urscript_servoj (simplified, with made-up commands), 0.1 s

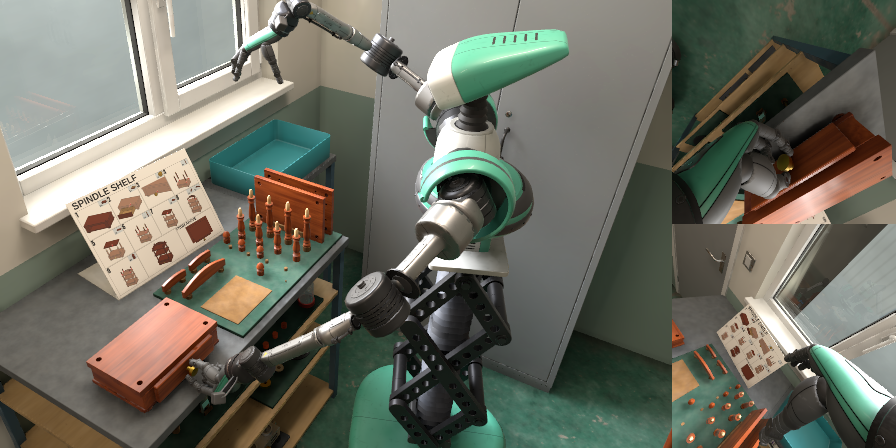R joints 113 37 -74 79 -103 94 -140, 556 -169 570, 0 0 -100, 100 0 0, 96, tips 15 -12 123, 21 106 124, 4 106 125, -13 107 122, -28 104 102. L joints 61 56 -104 64 5 10 -103, 597 380 49, 92 -38 -7, 7 -3 100, 8, tips 6 -32 123, 25 -64 125, 7 -45 69, -10 -42 62, -22 -41 55. Torso joints 367. Base. Camera 163 1240 1112, 10 -82 -57, -99 -14 3
right: servoj([1.9695, 0.6460, -1.2875, 1.3871, -1.8006, 1.6428, -2.4378])
right: rq_move(0)
right: set_thumb([0.015, -0.012, 0.123])
right: set_index([0.021, 0.106, 0.124])
right: set_middle([0.004, 0.106, 0.125])
right: set_ring([-0.013, 0.107, 0.122])
right: set_little([-0.028, 0.104, 0.102])
left: servoj([1.0603, 0.9749, -1.8107, 1.1087, 0.0944, 0.1723, -1.7916])
left: rq_move(235)
left: set_thumb([0.006, -0.032, 0.123])
left: set_index([0.025, -0.064, 0.125])
left: set_middle([0.007, -0.045, 0.069])
left: set_ring([-0.010, -0.042, 0.062])
left: set_little([-0.022, -0.041, 0.055])
set_torso([0.367])
set_base([0.000, 0.000, 0.0000])

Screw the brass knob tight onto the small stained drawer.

right: servoj([1.9695, 0.6452, -1.2878, 1.3859, -1.8008, 1.6425, -2.4383])
left: servoj([1.0628, 0.9734, -1.8132, 1.1067, 0.0943, 0.1723, -1.7895])
left: rq_move(223)
left: set_thumb([0.018, -0.029, 0.123])
left: set_index([0.015, -0.065, 0.125])
